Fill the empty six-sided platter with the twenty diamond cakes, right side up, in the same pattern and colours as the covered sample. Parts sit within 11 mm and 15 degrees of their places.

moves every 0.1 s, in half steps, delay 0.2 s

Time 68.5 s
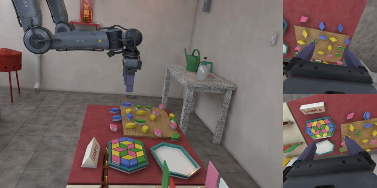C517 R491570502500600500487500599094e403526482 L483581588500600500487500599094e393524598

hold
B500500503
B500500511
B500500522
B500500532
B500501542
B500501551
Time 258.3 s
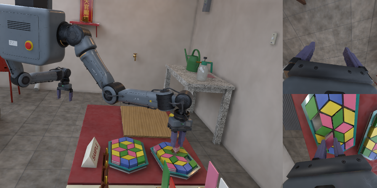C517 R550627488500600500405500470026e473587531 L362664697500600500404500529094e317607619

R499518498
R500526500
R500524500
R500518500
R500510500
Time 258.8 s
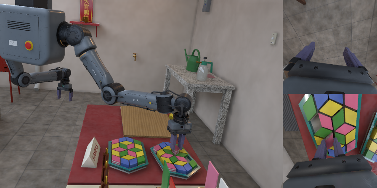C517 R551632488500600499404500471026e472587531 L362664697500600500404500529094e317607619

hold
hold
hold
R500500500500500500514
hold
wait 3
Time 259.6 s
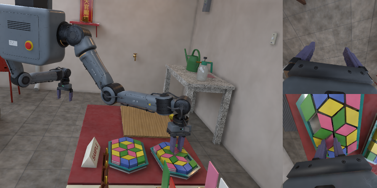C517 R550633488500600499404500471026e472588531 L362664697500600500404500529094e317607619

hold
R501494504
R500486513
R503486534497498500500
R506492566497496500500
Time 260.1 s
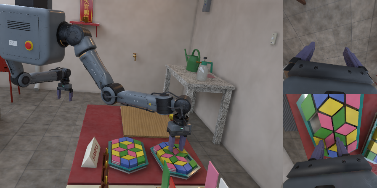C517 R551632488500600499404500471040e472588531 L362664697500600500404500529094e317607619

R508496590496494498500
R508498600496492498500
R508500603496492498500
R510500602496492498500
R508500603496494498500
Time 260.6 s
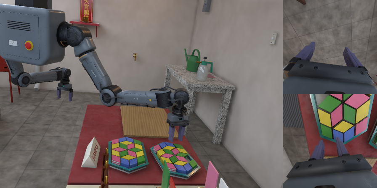C517 R553630510502600495406500466040e469593541 L362664697500600500404500529094e317607619

R509500604496494498500
R509500604497492497500
R511500603497492497500
R511500603496492498500
R508500603496492498500
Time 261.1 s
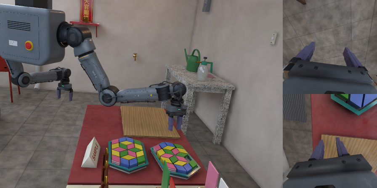C517 R555630536504600491408500460040e466598551 L362664697500600500404500529094e317607619

R508500603497494497500
R509500604497494497500
R511500603497492497500
R511498603496492495500
R510498602495492497500
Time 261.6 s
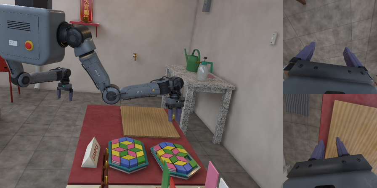C517 R558630568508599487412501453040e467597558 L362664697500600500404500529094e317607619

R509498597496494498500
R510500586497494497500
R507502570
R504506551499496498500
R501510533
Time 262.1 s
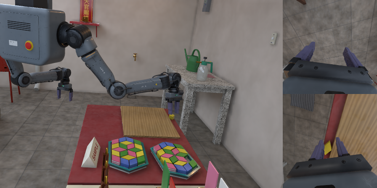C517 R561630594512598483415501447040e473593566 L363664697500600500404500529094e317607619

R501508517
hold
hold
hold
hold
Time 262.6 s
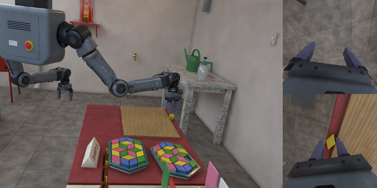C517 R562632600512598482416501446040e475591570 L362664697500600500404500529094e317607619

R498510501502498499500
R497518500
R497522500500498500500
R498520501
hold
R500502500
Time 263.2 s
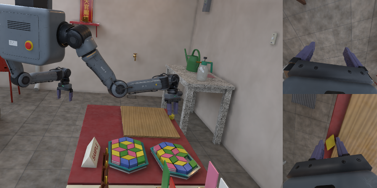C517 R561635600513598483416502445040e474592569 L362664697500600500404500529094e317607619

hold
hold
R500500500500500500497
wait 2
R500500500500500500497
hold
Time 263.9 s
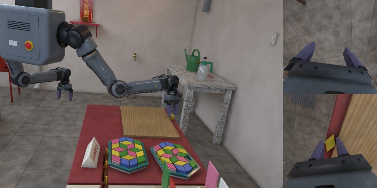C517 R561636600513598483416502445038e474592569 L362664697500600500404500529094e317607619

R500500500500500500497
hold
R500500500500500500497
hold
R500500500500500500497
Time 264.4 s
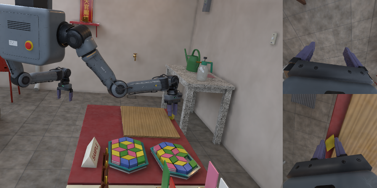C517 R561636600513598483416502445032e474592569 L362664697500600500404500529094e317607619

hold
hold
R500498500
R500484500500500500497
R502468496
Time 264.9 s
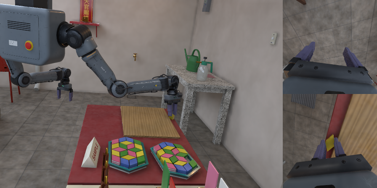C517 R561636600513598483416502445028e474592569 L362664697500600500404500529094e317607619

R502454475500502500500
R501450445500504500500
R502466415500506500500
R503488398498506501497e490512454
R502498391498506501500
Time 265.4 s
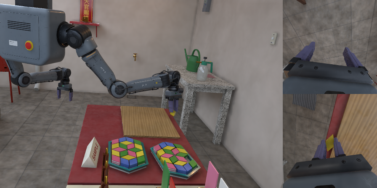C517 R562627594513598483416502446027e474592568 L363664697500600500404500529094e317607619

R502498391500508500500
R504500392500508500500
R504500392498506501500
R502500391498506501500
R502500391500508500500
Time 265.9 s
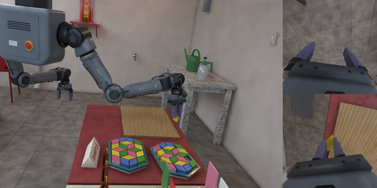C517 R562625565511598483412502452026e470595556 L362664697500600500404500529094e317607619

R502500391499508498500
R504498392497506500500
R504500392498506501500
R505498391500508500500
R505498391500508500500
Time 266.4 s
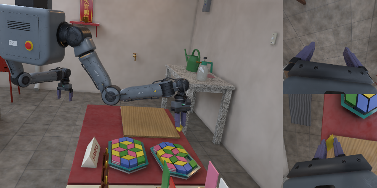C517 R562625537510598482410501457026e470594546 L362664697500600500404500529094e317607619

R502500391498506501500
R502500391498506501500
R504498392499508498500
R503498395499508498500
R502500399500506500500
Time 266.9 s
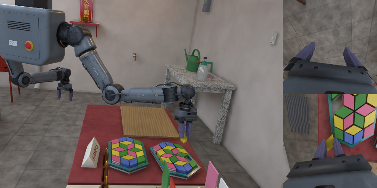C517 R563625504507598481407500464026e473588535 L362664697500600500404500529094e317607619

R502500415500506500500
R501500433
R501502455497502500500
R501504473497502500500
R501502486
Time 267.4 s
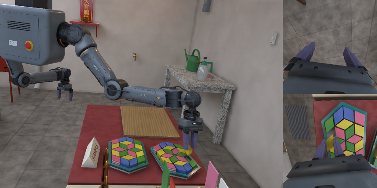C517 R563625479507598481405501469026e477579524 L362664697500600500404500529094e317607619

hold
R500500500
hold
hold
hold
R500506500
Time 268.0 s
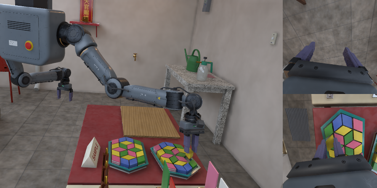C517 R563626475506598480405500470026e477577522 L362664697500600500404500529094e317607619

R498514501501502502500
R498522501
R500526500
R500524500
R500518500
hold
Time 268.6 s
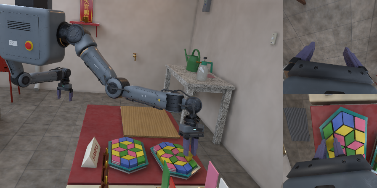C517 R563630475506598481404500471026e478577522 L362664697500600500404500529094e317607619

hold
R500500500
hold
hold
hold
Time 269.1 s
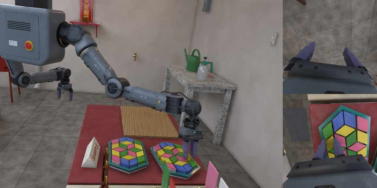C517 R563633475506598481404500471026e478577522 L362664697500600500404500529094e317607619

R500500500500500500514
hold
hold
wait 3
R498494501
R495486507500498500500
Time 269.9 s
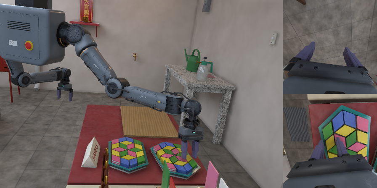C517 R563633475506598481404500471040e478577522 L362664697500600500404500529094e317607619

R482482523
R464484544500496500500
R447488561500492500500
R437490571500492500500
R435490575501492502500
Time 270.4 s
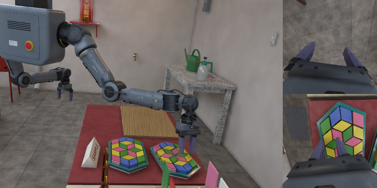C517 R559629480506598480405500469040e473584525 L363664697500600500404500529094e317607619

R438490576501490502500
R438490576501490502500e441546547
R437490577501492502500e440540543
R437492574501492502500e446534545
R443492569500492500500
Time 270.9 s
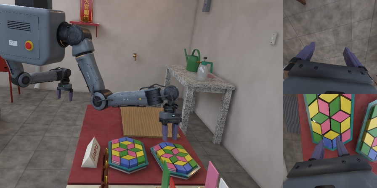C517 R542626500509598481408500461040e457600539 L363664697500600500404500529094e317607619

R451492560500492500500
R460494549501494502500
R470496536500496503500
R481496524
R489498512501498502500
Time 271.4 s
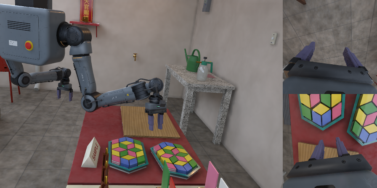C517 R527624518510598482411501454040e443607549 L362664697500600500404500529094e317607619

hold
R500500500500500500500
R500500500
hold
hold
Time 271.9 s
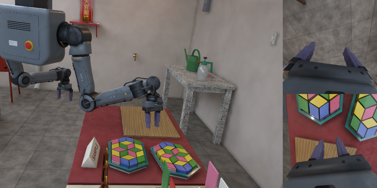C517 R525623521510598482412500453040e441608551 L362664697500600500404500529094e317607619

hold
hold
hold
hold
hold
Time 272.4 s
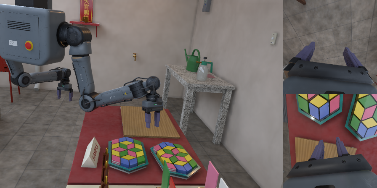C517 R524623522510598482412500453040e441608551 L362664697500600500404500529094e317607619

hold
hold
hold
hold
hold
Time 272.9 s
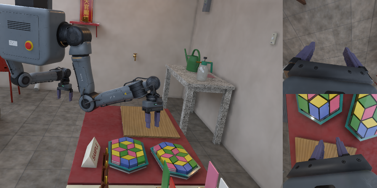C517 R524623522510598482412500453040e441608551 L362664697500600500404500529094e317607619

done
